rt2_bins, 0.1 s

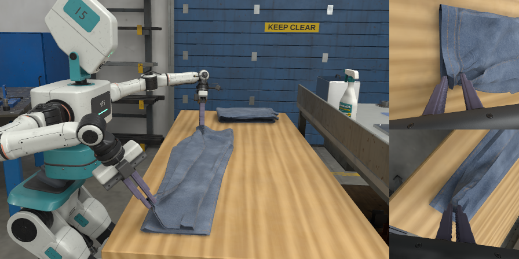R 424 -438 80, 43 33 -84, 67 51 54, 8. L 486 553 54, 3 -35 -94, 13 -93 35, 30. Base. Camera 629 -1309 517, -9 96 -26, 99 10 1

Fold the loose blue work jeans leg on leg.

0 128 128 128 128 128 128 243 128 129 134 131 130 139 189 128 128 128
